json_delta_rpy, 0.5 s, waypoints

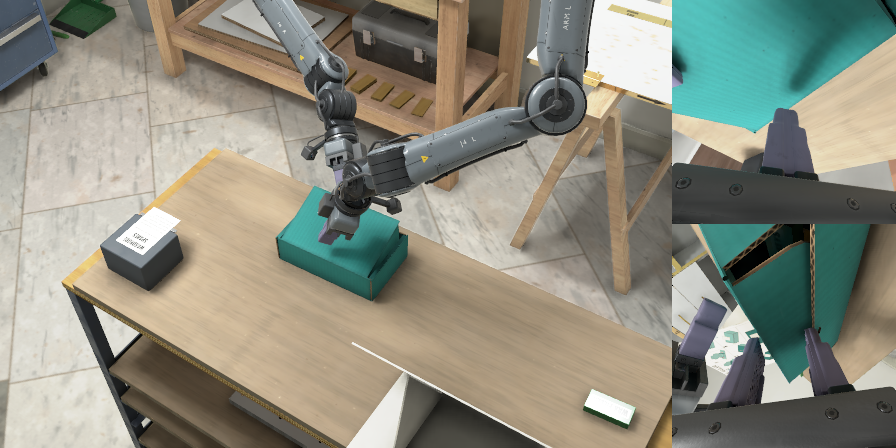R 327 -14 118, 60 60 -53, -64 -2 -77, 41. L 446 12 134, 10 -42 -90, 85 51 -14, 0. Base. Camera 1332 778 1380, -53 -45 -72, -59 80 -6

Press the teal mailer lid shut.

{"right": {"position": {"x": -0.4, "y": 0.1, "z": 0.0}}, "left": {"position": {"x": -80.1, "y": 4.1, "z": 7.7}, "rotation": {"roll": -0.1, "pitch": 0.1, "yaw": 0.0}}}
